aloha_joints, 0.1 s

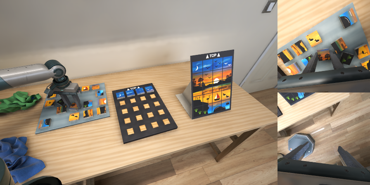R joints 3 112 5 127 -67 83 -144, 386 -461 274, 0 0 -100, 0 -100 0, 128. L joints 69 78 -84 105 82 -78 -141, 489 531 24, 0 0 -100, -21 98 0, 49. Torso joints 633. Base. Head 17 44. Camera 132 24 612, 69 21 -70, 29 -96 0
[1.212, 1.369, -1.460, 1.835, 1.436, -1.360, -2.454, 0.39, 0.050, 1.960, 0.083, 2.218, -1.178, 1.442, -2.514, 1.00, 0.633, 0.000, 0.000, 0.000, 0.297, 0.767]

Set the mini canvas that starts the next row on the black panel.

[1.227, 1.380, -1.447, 1.853, 1.441, -1.381, -2.445, 0.34, 0.051, 1.959, 0.082, 2.219, -1.178, 1.442, -2.514, 1.00, 0.633, 0.000, 0.000, 0.000, 0.297, 0.767]
